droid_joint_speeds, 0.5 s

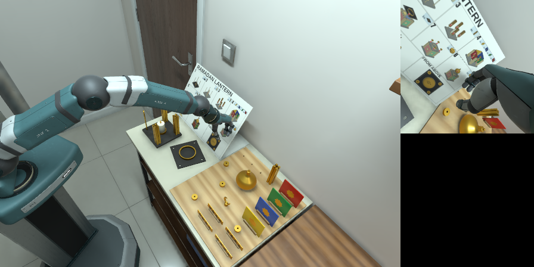R joints -50 58 62 21 -17, 535 579 163, 16 -8 -98, 45 89 0, 31, tips 15 24 124, 24 70 125, 6 70 125. Torso joints 738. Base. Camera 758 -112 943, -29 61 -73, 89 46 3

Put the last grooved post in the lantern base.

[0.00, -0.01, 0.02, -0.01, 0.00, 0.67, 0.000, 0.000, 0.000, 0.000, 0.000, 0.000, 0.000, 0.000, 0.000, 0.000, 0.286, -0.003, -0.052]
